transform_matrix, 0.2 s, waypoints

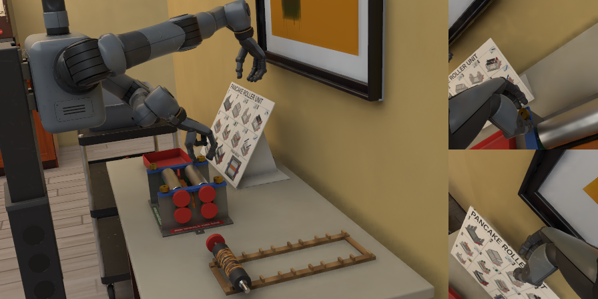R 658 125 315, -36 0 -93, 93 11 -36, 27, tips 17 25 124, 25 69 125, 6 69 124, -15 69 121. L 407 -75 126, 1 0 -100, -100 -5 -1, 34, tips 16 -22 124, 26 -72 124, 6 -72 125, -13 -40 66. Base. Camera -102 -1621 666, 34 89 -31, 92 -37 -8
right matrix: -0.103 0.926 -0.363 0.658 0.994 0.112 0.004 0.125 0.044 -0.361 -0.932 0.315; gripper: 0.027; thumb: 0.017 0.025 0.124; index: 0.025 0.069 0.125; middle: 0.006 0.069 0.124; ring: -0.015 0.069 0.121
left matrix: 0.053 -0.999 0.012 0.407 -0.999 -0.053 -0.005 -0.075 0.005 -0.012 -1.000 0.126; gripper: 0.034; thumb: 0.016 -0.022 0.124; index: 0.026 -0.072 0.124; middle: 0.006 -0.072 0.125; ring: -0.013 -0.040 0.066
base: 0.000 0.000 0.000

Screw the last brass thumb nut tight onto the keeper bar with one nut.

right matrix: -0.103 0.928 -0.358 0.658 0.994 0.111 0.004 0.125 0.044 -0.355 -0.934 0.315; thumb: 0.017 0.026 0.124; index: 0.026 0.068 0.124; middle: 0.006 0.069 0.125; ring: -0.014 0.070 0.121
left matrix: 0.047 -0.999 0.011 0.409 -0.999 -0.047 -0.009 -0.071 0.009 -0.011 -1.000 0.126; gripper: 0.012; thumb: 0.017 -0.032 0.123; index: 0.025 -0.065 0.124; middle: 0.006 -0.063 0.124
base: 0.000 0.000 -0.001
